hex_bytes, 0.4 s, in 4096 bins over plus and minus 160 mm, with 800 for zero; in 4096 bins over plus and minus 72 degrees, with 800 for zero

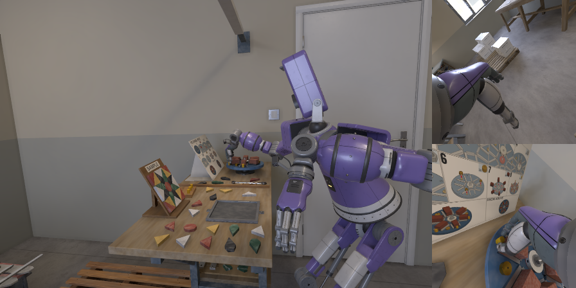R 77 388 1753, 0 100 0, -31 0 95, 10, tips 16 29 124, 17 64 126, 7 45 64, -10 42 56. L 165 321 590, 0 100 0, 53 0 85, 96, tips 15 12 123, 21 -106 124, 4 -106 125, -13 -107 122. Base. Camera 480, -1 15 99, 100 5 0

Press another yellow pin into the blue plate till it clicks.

9C76795E280080175AD497FF80680D7F47F97FE7F37FB84D8017F0858800800800800800800000800800800800800800800800800800800800800800800
